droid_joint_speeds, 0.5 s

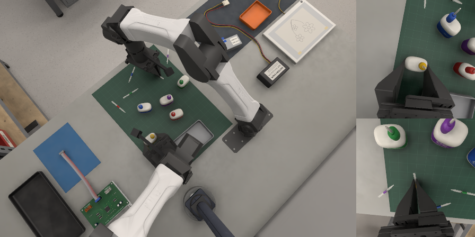R joints 16 46 66 78 90 0, 417 -198 816, -18 -6 -98, -27 96 -1, 4. L joints 78 20 116 38 120 -103, 255 -20 820, 50 1 -87, 1 -100 -1, 46. Camera 125 -22 1556, 16 -15 -97, -68 -73 0

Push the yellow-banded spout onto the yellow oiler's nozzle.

[0.01, -0.03, -0.15, 0.17, -0.04, -0.04, 1.00, 0.00, -0.09, -0.08, 0.19, 0.00, 0.00, 0.42]
